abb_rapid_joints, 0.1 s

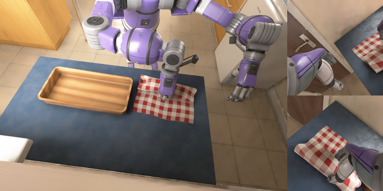R joints 131 15 -90 80 -91 90 -100, 542 25 41, -48 15 -86, 84 -22 -50, 49, tips 16 12 124, 21 77 126, 4 75 125, -13 72 123. L joints 108 52 -48 91 70 -82 13, 623 263 109, 1 0 -100, -95 31 -1, 70, tips 15 -4 124, 21 -89 125, 4 -89 126, -13 -90 122. Torso joints 287. Base. Camera 874 -166 597, -48 12 -87, 15 99 5
T_ROB_R: MoveAbsJ [131.0,14.9,-89.7,80.1,-91.4,90.4,-99.5], vmax, fine, tool0;
T_ROB_R: g_MoveTo 49.1;
T_ROB_R: Set_thumb [15.7,11.6,124.4];
T_ROB_R: Set_index [21.3,76.7,125.5];
T_ROB_R: Set_middle [3.7,74.7,125.4];
T_ROB_R: Set_ring [-12.8,72.2,122.5];
T_ROB_L: MoveAbsJ [108.3,51.7,-47.9,91.3,69.9,-82.2,13.0], vmax, fine, tool0;
T_ROB_L: g_MoveTo 69.8;
T_ROB_L: Set_thumb [14.8,-4.3,124.4];
T_ROB_L: Set_index [21.3,-88.9,125.5];
T_ROB_L: Set_middle [3.6,-89.4,125.6];
T_ROB_L: Set_ring [-12.6,-89.7,121.8];
Set_torso [286.8];
Set_base [0.0,0.0,0.0];

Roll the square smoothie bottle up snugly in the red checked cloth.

T_ROB_R: MoveAbsJ [129.0,13.0,-87.6,70.5,-84.9,93.4,-106.7], vmax, fine, tool0;
T_ROB_R: g_MoveTo 33.9;
T_ROB_R: Set_thumb [15.7,27.5,122.4];
T_ROB_R: Set_index [21.1,67.6,124.3];
T_ROB_R: Set_middle [3.9,69.8,124.2];
T_ROB_R: Set_ring [-12.5,68.6,121.8];
T_ROB_L: Set_thumb [14.8,-4.1,123.9];
T_ROB_L: Set_ring [-12.6,-89.9,121.8];
